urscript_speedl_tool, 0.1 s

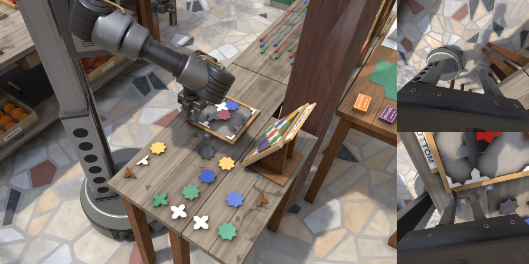R -27 1013 976, 0 100 0, 82 0 -58, 33. L -168 895 1511, 0 100 0, 99 0 -11, 80. Base. Camera 1879, 0 75 66, 100 0 0

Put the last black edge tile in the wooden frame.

speedl(in_tool([0.202, -0.022, 0.034, 0.01, -0.03, -0.04]), a=5) # right
rq_move(207) # right
speedl(in_tool([0.000, 0.000, 0.000, 0.00, 0.00, 0.00]), a=5) # left
rq_move(70) # left
set_base([0.000, 0.000, 0.00])
